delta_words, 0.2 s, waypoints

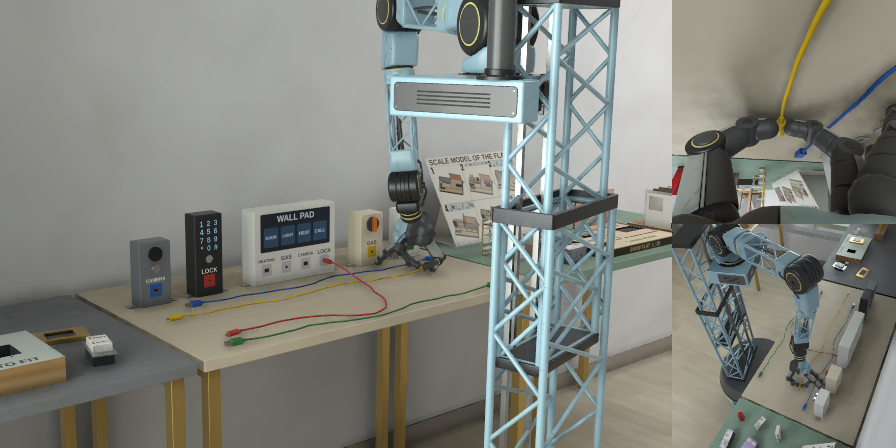R 246 632 2543, 21 90 38, -81 -6 59, 5, tips 0 -19 157, 30 126 155, 0 10 161, -30 126 155. Base. Camera 638, 0 20 98, 100 -1 0

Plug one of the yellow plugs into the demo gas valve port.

R right 5 up 14 near 7 ccw 2 close 5t500522486i500500500m500467472r500500500 B500500500
